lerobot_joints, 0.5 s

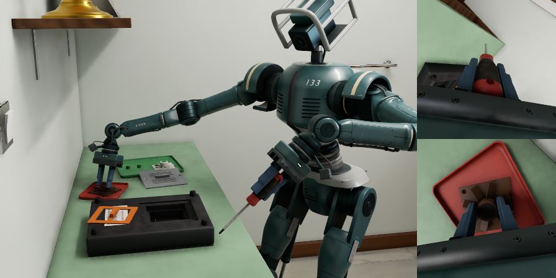R joints 52 51 -37 29 -102 68 -58, 532 -599 37, 33 13 -94, 38 -92 1, 34. L joints 72 66 -68 105 -102 52 126, 565 265 260, 61 -36 -70, 77 7 63, 31. Torso joints 415. Base. Camera 1336 992 659, -62 -74 -25, -77 64 -1
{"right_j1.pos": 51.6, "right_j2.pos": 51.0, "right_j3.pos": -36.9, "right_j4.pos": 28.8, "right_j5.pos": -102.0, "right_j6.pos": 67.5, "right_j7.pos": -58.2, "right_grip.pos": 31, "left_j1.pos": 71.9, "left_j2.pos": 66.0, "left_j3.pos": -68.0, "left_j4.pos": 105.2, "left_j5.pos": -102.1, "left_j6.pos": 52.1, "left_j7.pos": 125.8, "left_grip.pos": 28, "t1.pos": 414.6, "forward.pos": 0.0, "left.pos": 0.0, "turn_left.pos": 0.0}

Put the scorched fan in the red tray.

{"right_j1.pos": 51.5, "right_j2.pos": 51.2, "right_j3.pos": -36.9, "right_j4.pos": 29.2, "right_j5.pos": -102.0, "right_j6.pos": 67.7, "right_j7.pos": -57.9, "right_grip.pos": 42, "left_j1.pos": 71.9, "left_j2.pos": 66.0, "left_j3.pos": -68.0, "left_j4.pos": 105.2, "left_j5.pos": -102.1, "left_j6.pos": 52.0, "left_j7.pos": 125.8, "left_grip.pos": 0, "t1.pos": 414.7, "forward.pos": 0.0, "left.pos": 0.0, "turn_left.pos": 0.0}
